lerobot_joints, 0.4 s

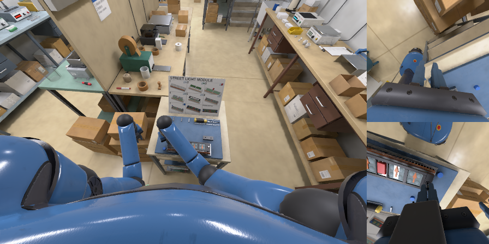R joints -47 21 88 0 -109 -163, 407 129 113, 0 0 -100, -50 87 0, 8. L joints 20 1 112 0 -112 -149, 409 334 97, 0 0 -100, 77 -63 0, 19. Torso joints 833. Base. Camera 99 7 845, 53 5 -84, 9 -100 0
{"right_j1.pos": -46.6, "right_j2.pos": 20.5, "right_j3.pos": 88.1, "right_j4.pos": -0.2, "right_j5.pos": -108.5, "right_j6.pos": -163.4, "right_grip.pos": 8, "left_j1.pos": 19.9, "left_j2.pos": 0.6, "left_j3.pos": 111.7, "left_j4.pos": 0.2, "left_j5.pos": -112.1, "left_j6.pos": -149.0, "left_grip.pos": 21, "t1.pos": 833.0, "forward.pos": 0.0, "left.pos": 0.0, "turn_left.pos": 0.0}

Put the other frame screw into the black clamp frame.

{"right_j1.pos": -46.4, "right_j2.pos": 20.4, "right_j3.pos": 87.3, "right_j4.pos": -0.2, "right_j5.pos": -107.6, "right_j6.pos": -163.5, "right_grip.pos": 0, "left_j1.pos": 19.9, "left_j2.pos": 0.6, "left_j3.pos": 111.7, "left_j4.pos": 0.2, "left_j5.pos": -112.1, "left_j6.pos": -149.0, "left_grip.pos": 21, "t1.pos": 833.0, "forward.pos": 0.0, "left.pos": 0.0, "turn_left.pos": 0.0}
